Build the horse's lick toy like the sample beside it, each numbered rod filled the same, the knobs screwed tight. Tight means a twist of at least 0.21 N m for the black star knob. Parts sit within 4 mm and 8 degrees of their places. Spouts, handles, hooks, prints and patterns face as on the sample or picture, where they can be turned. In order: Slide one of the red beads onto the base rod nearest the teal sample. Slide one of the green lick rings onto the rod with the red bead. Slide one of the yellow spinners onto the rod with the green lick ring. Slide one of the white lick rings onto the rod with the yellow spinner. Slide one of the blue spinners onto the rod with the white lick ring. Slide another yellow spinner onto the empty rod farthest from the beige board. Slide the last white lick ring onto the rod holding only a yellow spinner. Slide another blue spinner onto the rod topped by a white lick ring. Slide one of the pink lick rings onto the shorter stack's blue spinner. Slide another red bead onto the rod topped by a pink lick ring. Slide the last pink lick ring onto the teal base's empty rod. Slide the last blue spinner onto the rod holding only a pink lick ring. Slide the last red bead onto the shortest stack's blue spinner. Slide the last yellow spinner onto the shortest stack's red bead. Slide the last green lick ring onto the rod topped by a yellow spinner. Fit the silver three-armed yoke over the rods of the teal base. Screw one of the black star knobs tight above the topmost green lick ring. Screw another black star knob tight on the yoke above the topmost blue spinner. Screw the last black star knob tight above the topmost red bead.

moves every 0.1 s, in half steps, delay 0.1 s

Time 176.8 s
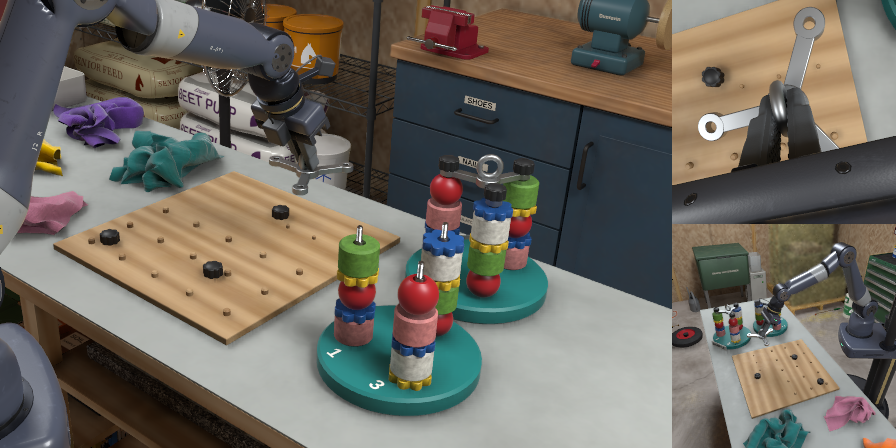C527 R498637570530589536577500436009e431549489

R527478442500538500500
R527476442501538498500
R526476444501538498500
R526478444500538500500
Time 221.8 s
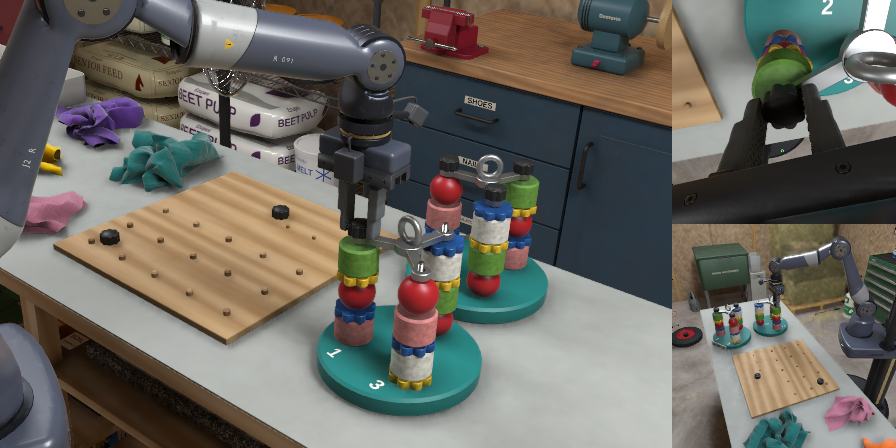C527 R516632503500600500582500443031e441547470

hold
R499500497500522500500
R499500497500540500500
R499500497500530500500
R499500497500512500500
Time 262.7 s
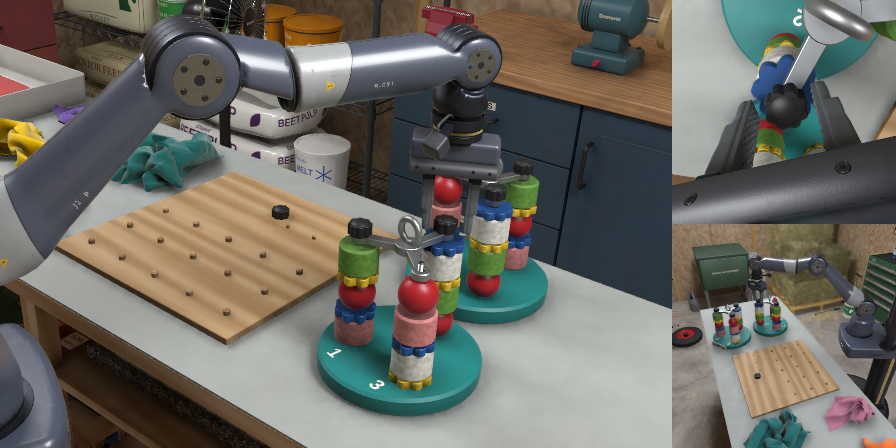C527 R545632507499600500400499505043e466569477

R499498497500392500500
R498500499500390500500
R498500499500390500500
R496498498500390500500
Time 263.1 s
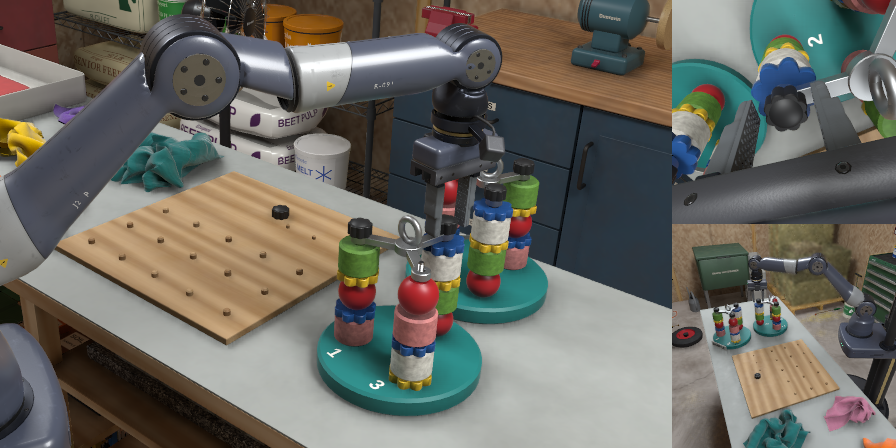C527 R545632507500600499429499430043e466569477

R499498497500390500500
R499498497500390500500
R498498499500390500500
R498498499500392500500
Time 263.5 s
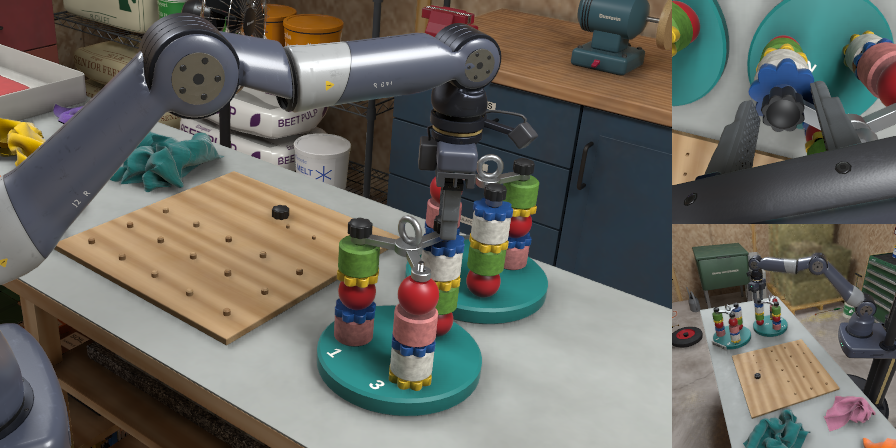C527 R545632507500600499504499400043e466569477

R498498499500390500500
R499500497500390500500
R499498497500390500500
R498498499500416500460
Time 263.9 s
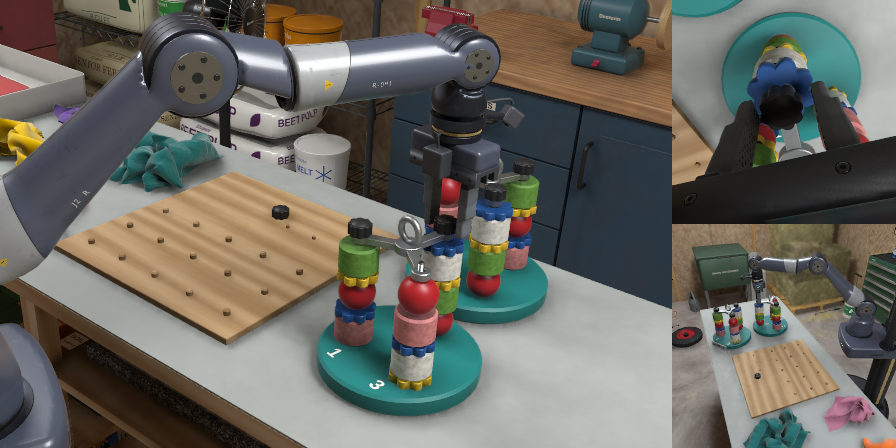C527 R545632507500600500576499435043e465569476

R498498499500460500460
R498498499500492500463
R502498496500506500500
R502498496501530498500
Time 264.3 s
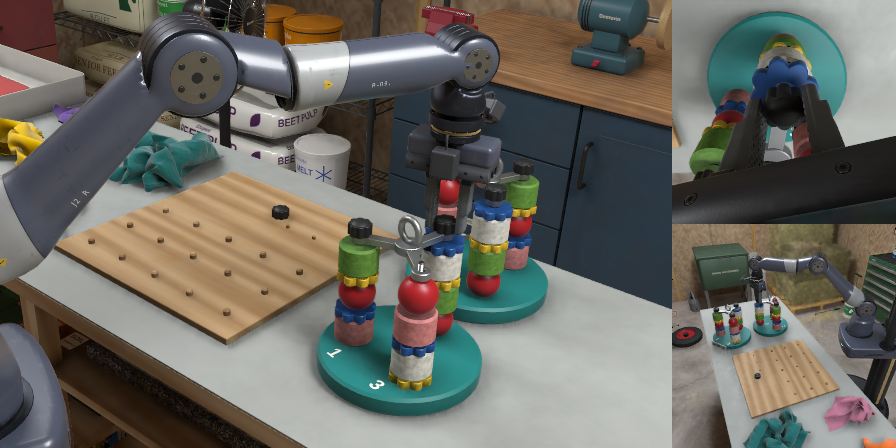C527 R544632507500600500591500458030e465569477

R502498496501568498500
R500498496500594500500
R500498496500604500500
R500498496500604500500
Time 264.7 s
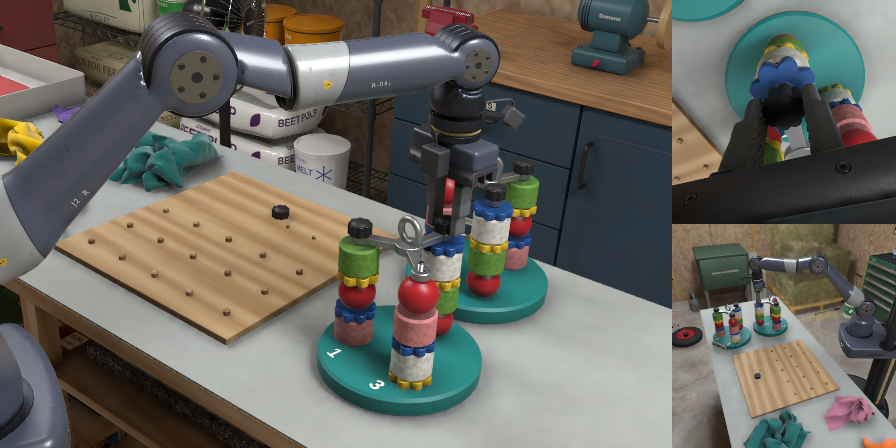C527 R544632507500600500558500419030e465569476

R500498496500606500500
R500498496500604500500
R500498496498604499500
R500498496498604499500
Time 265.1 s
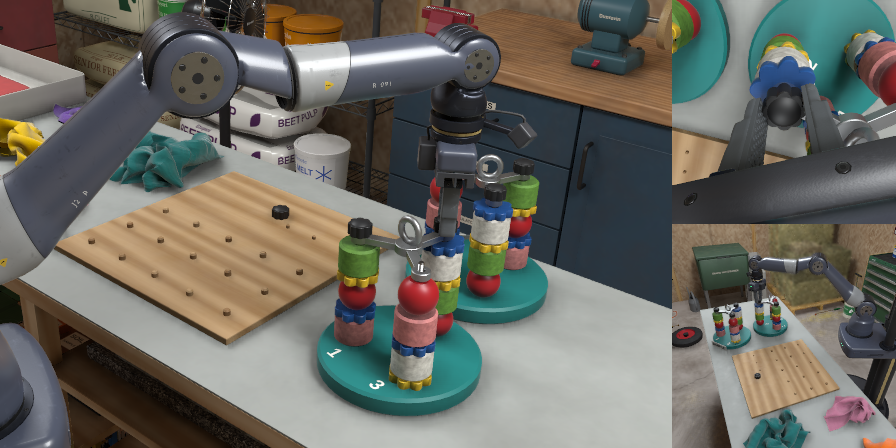C527 R544632507500600500485500401030e465569477

R500500496500604500500
R500500496500604500500
R500500496498604499500
R501500498498592499500
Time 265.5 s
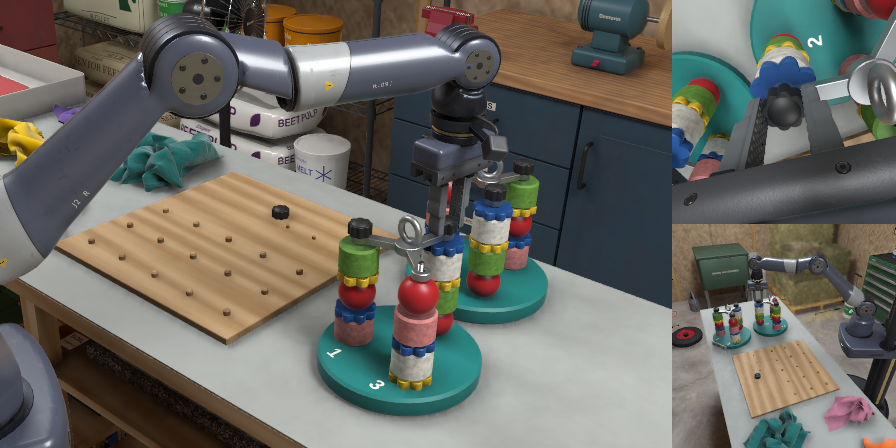C527 R544632507500600500421499439030e466569477

R501500498500574500500
R501498498500554500500
R499498497500480500500
hold
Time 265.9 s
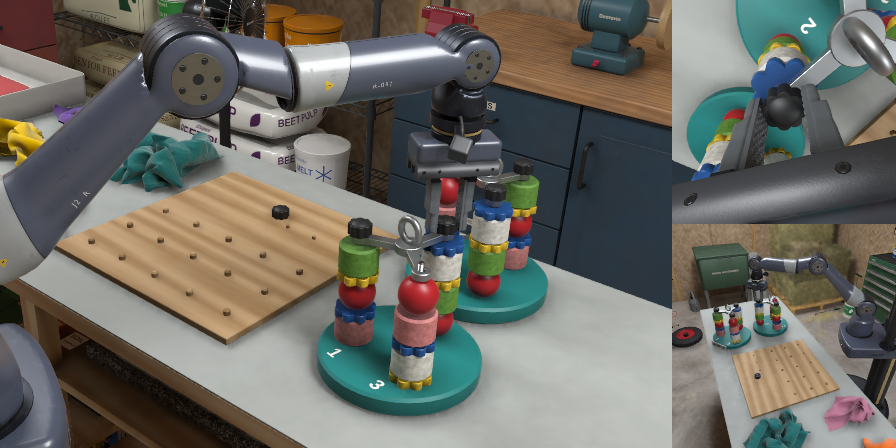C527 R544632507499600499403499477030e466569477

hold
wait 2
R498498499500506500500
R498498499500512500500
R498498499500512500500
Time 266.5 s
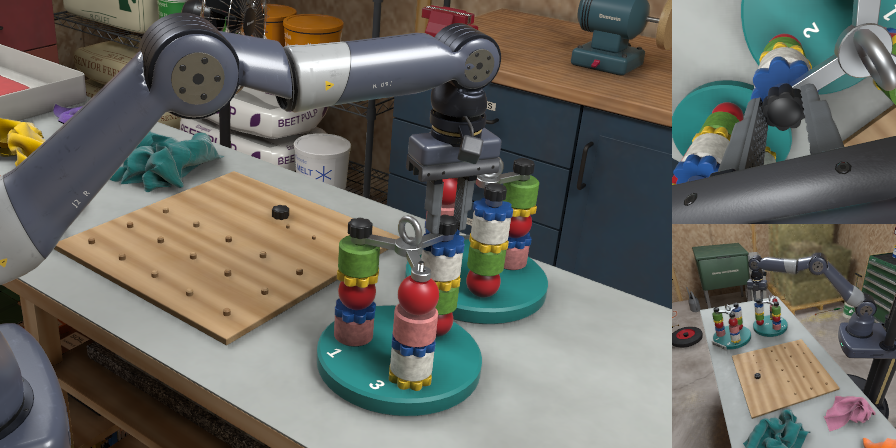C527 R544632507499600499406499465029e466569477

R498498499500508500500
hold
hold
R498498499500504500517
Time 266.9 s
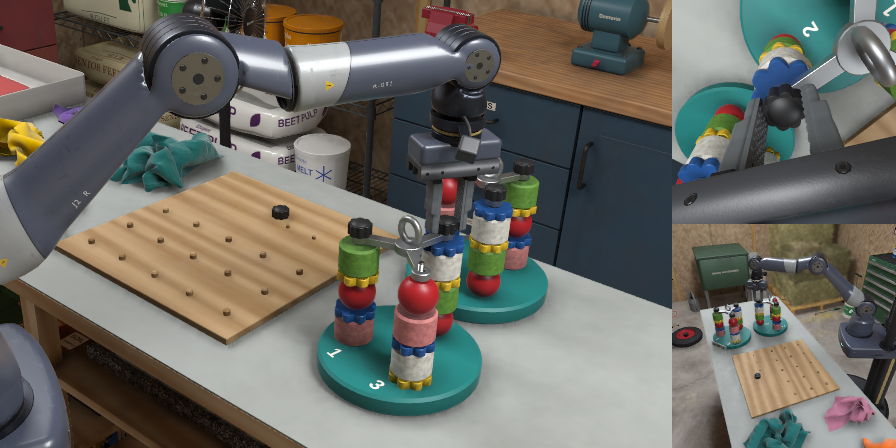C527 R544632507499600499405499468029e466569477

hold
hold
hold
R498490499
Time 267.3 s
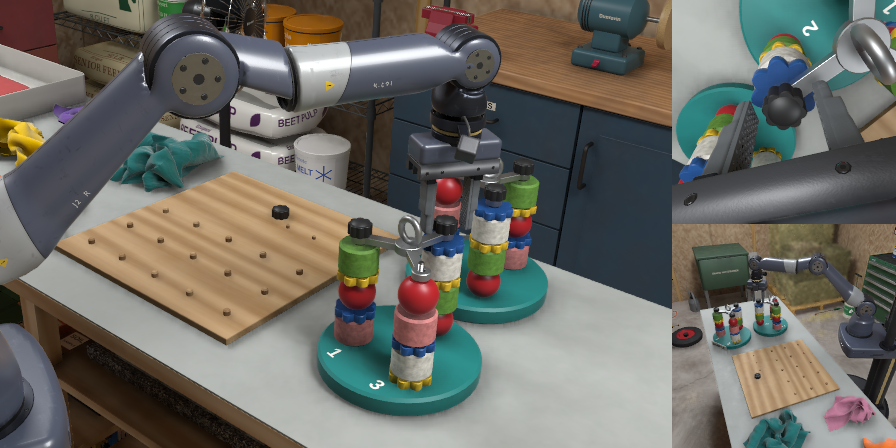C527 R544632507499600499405499469046e466569477

R497472501501498498500
R492458510501488498500
R482454523498472499500
R471470544496452498500
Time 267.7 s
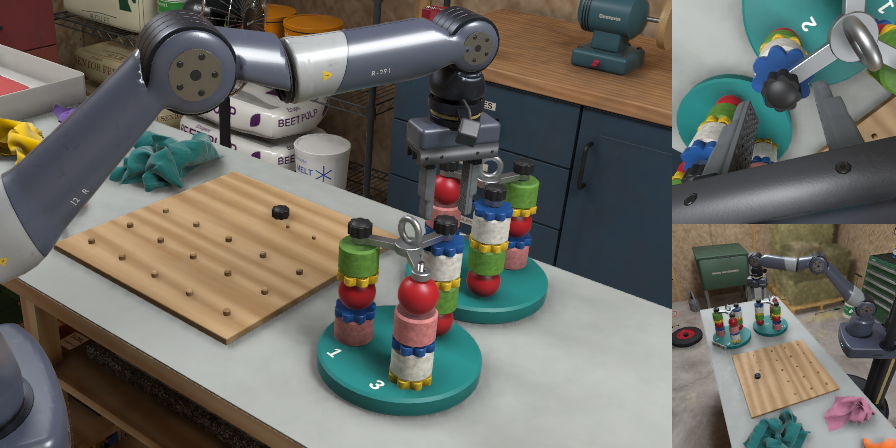C527 R543626509500600499407500463046e465568477

R461500562496434498500
R454522574496420498500
R450532579497414497500
R450532579498416495500
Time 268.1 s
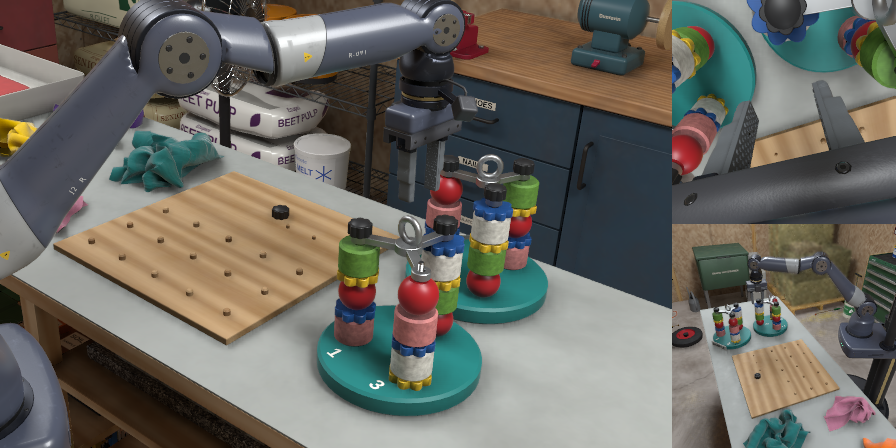C527 R535627523502600497438499421046e460565483

R450534579498416495500
R452534578500416496500
R452534578500416496500
R450532579502414494500
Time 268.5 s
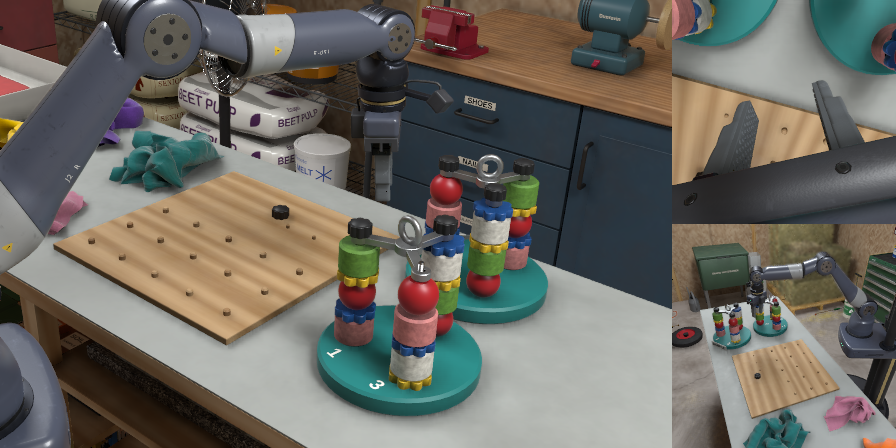C527 R524635541507600499498499400046e453563490

R450532579502414494500
R450532577502416496500
R449536580503414497500
R449534580503414497500
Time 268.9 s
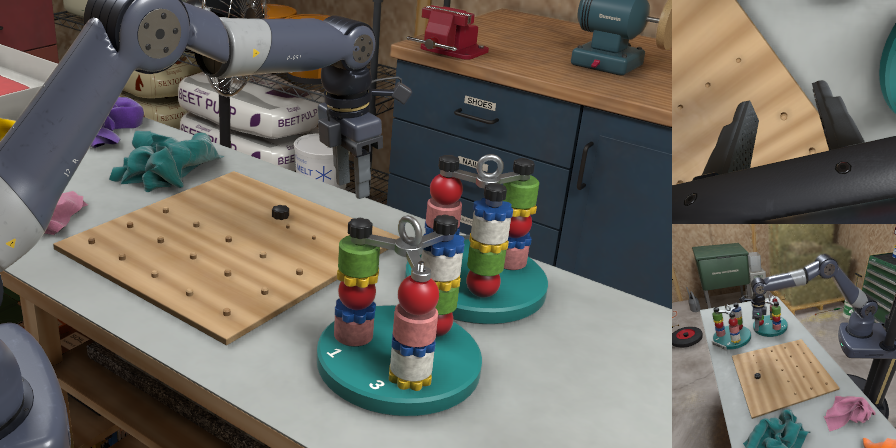C527 R513642558509599506559499419046e448563497

R449534580506414496500
R449534580505414498500
R448532578505414498500
R447532580507416499500
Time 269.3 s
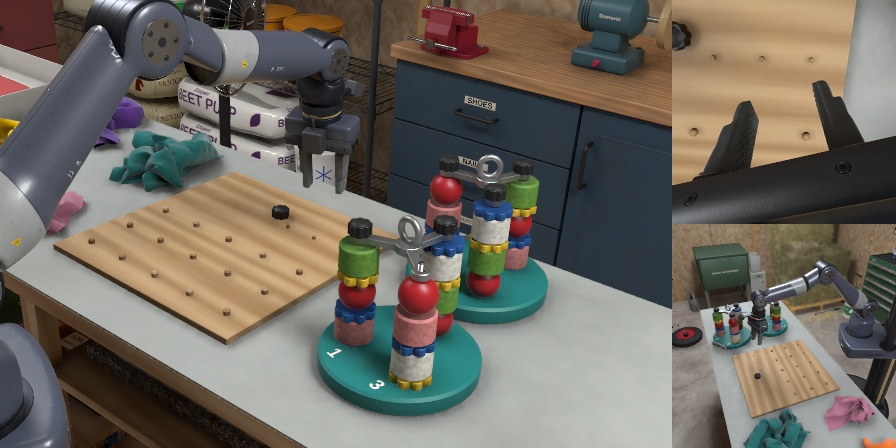C527 R500651579503599514598500480046e446570507

R448532578506416500500
R447532573506418500500
R450530568506424502500
R460522553504440502500
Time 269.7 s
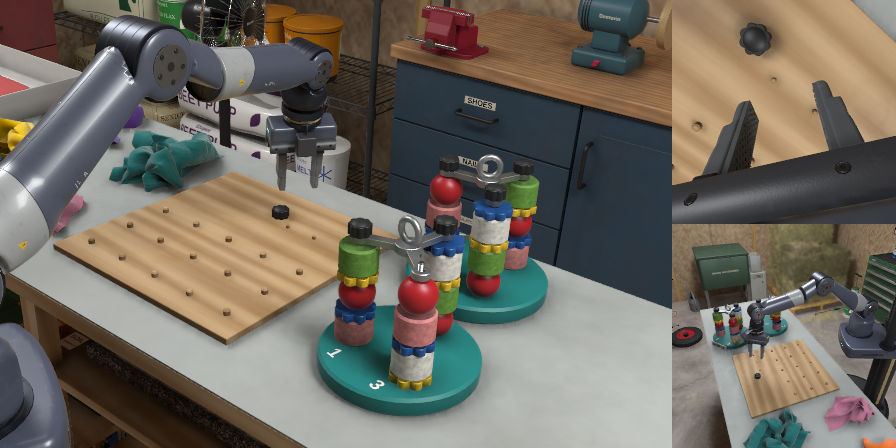C527 R490658593494598517594500533046e445579514

R474516535504460502500
R487504516504478502500
hold
R499498497501498498500
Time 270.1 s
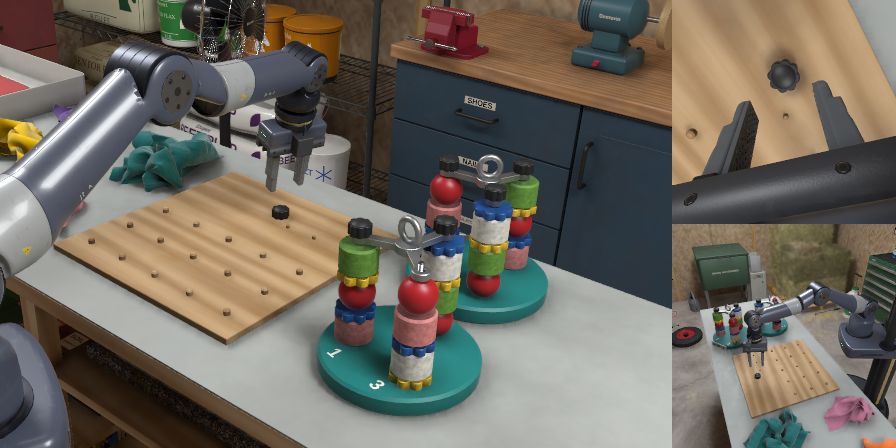C527 R485661601488598517582500557046e446589521

hold
hold
R497516501500502500500
R496534505
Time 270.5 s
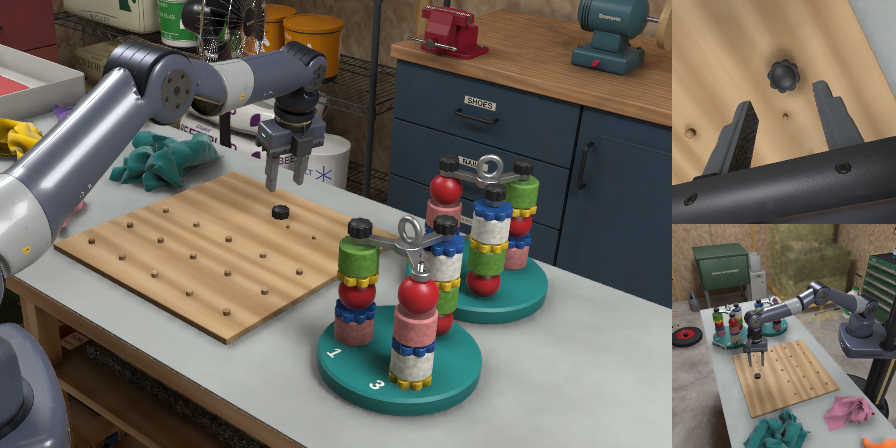C527 R485661601489598517582500557046e445589521

R492554508499502502500
R492560508
R493550506
R494530504
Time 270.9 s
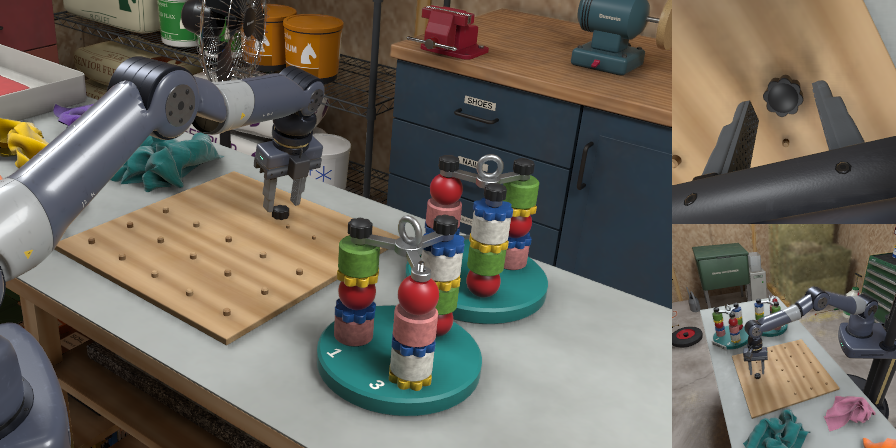C527 R483675603488598516583501556046e446596524

R497512501
hold
hold
R499498497500500500460
R499498497500500500460
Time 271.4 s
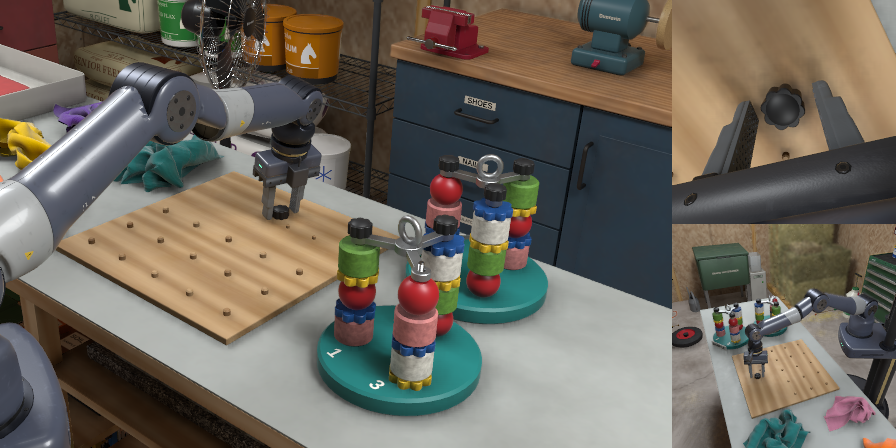C527 R483676603488598516583501556046e446597524

R499498497502500501460
R499498497502500501465
hold
hold
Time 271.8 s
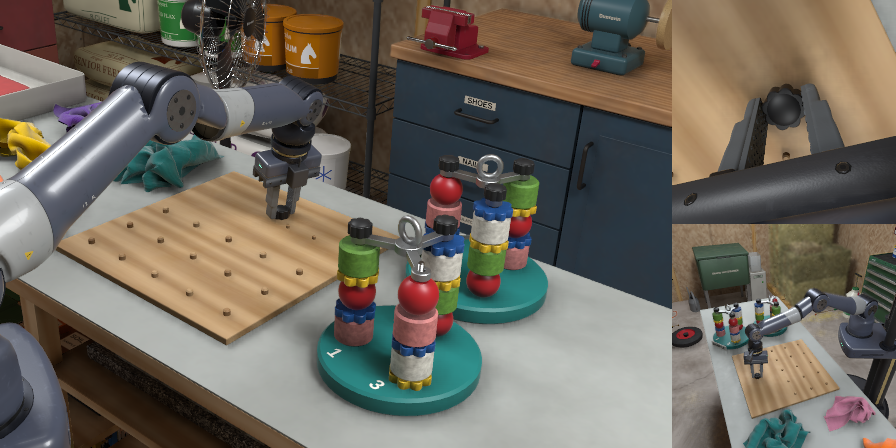C527 R483676603488598517583501556029e446597524

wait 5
R500496496
hold
hold
hold
R499480497
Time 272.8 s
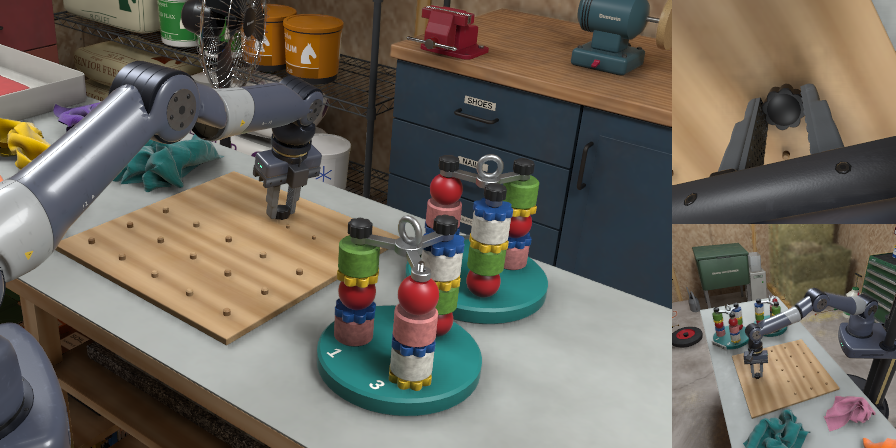C527 R483676603488598517583501556029e446596524

R500458496
R505430483501496498500
R512412466500492500500
R521414444500488500500
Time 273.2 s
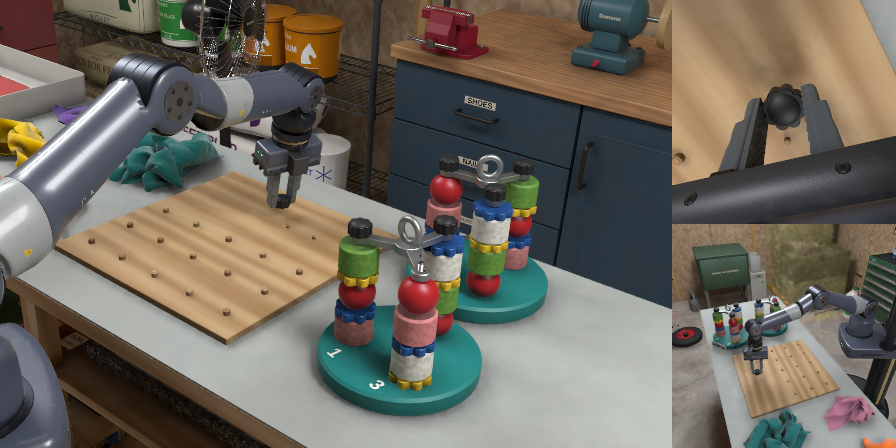C527 R484668602488598517582500557029e446591522

R527428425500484500500
R532438414500482500500
R533444412498482499500
R534446408498480499500
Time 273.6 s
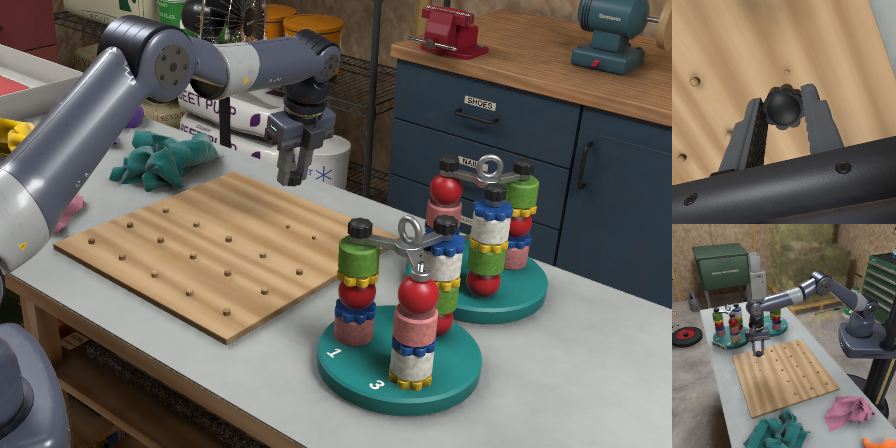C527 R490652587486598516575500566029e447577512

R532446409499480502500
R534446410499480502500
R534446408500480500500
R534448410500482500500
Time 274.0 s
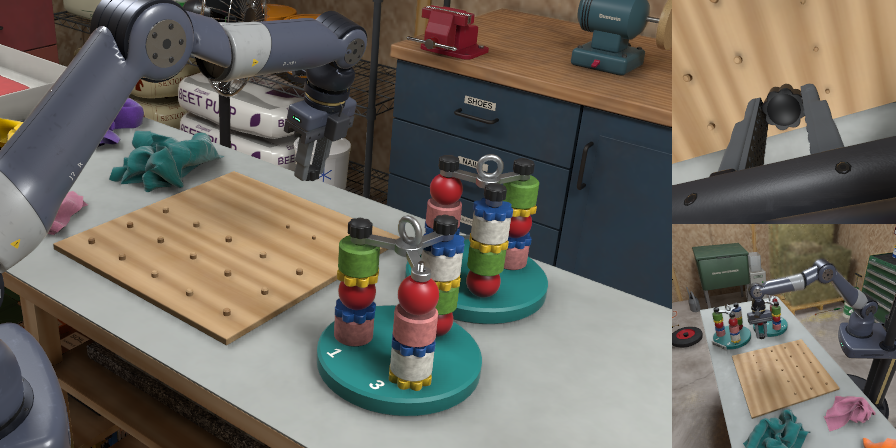C527 R498640568484598513564500577029e448567501

R534446408500482500500
R534446410498480499500
R534446410498480499500
R534450410500480500500
